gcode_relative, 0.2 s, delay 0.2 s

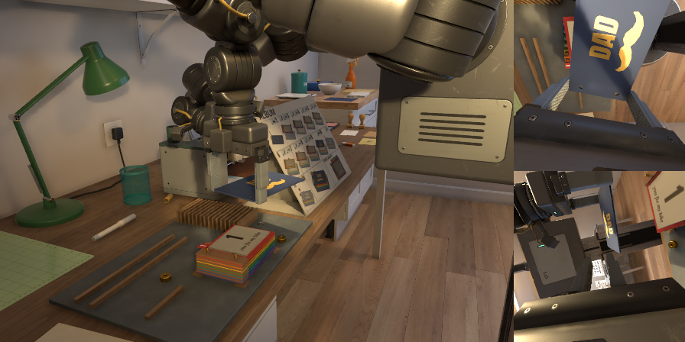R 454 -15 230, -92 33 -22, 22 -3 -97, 25. L 379 130 183, 0 0 -100, -98 18 0, 99. Base. Camera 9 701 422, 48 -83 -29, -87 -49 -2

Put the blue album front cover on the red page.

T1 G91 G1 X5.6 Y-11.9 Z-1.7 A-1.1 B-7.3 C1.7 S25.0
T2 G91 G1 X10.7 Y6.0 Z-36.5 A-0.2 B-0.3 C4.9 S88.0
